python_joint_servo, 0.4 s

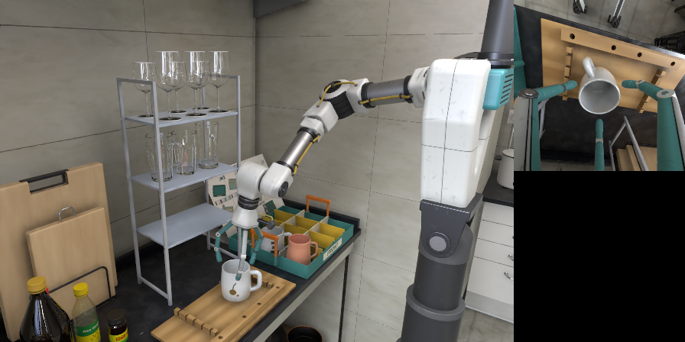R joints 82 10 -124 93 67 -51 20, 540 81 120, 15 9 -99, 22 97 12, 101, tips 0 -57 199, 49 28 200, -50 29 199. Torso joints 547. Base. Camera -143 823 746, 60 -74 -31, -77 -63 1
arm.servo_j([1.425, 0.167, -2.165, 1.627, 1.165, -0.893, 0.349])
arm.gripper.move(0.101)
arm.move_thumb(0.000, -0.057, 0.199)
arm.move_index(0.049, 0.028, 0.200)
arm.move_middle(-0.050, 0.029, 0.199)
torso.move(0.547)
base.move(0.000, 0.000, 0.000)

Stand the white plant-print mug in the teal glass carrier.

arm.servo_j([1.388, 0.154, -2.174, 1.584, 1.143, -0.876, 0.343])
arm.gripper.move(0.102)
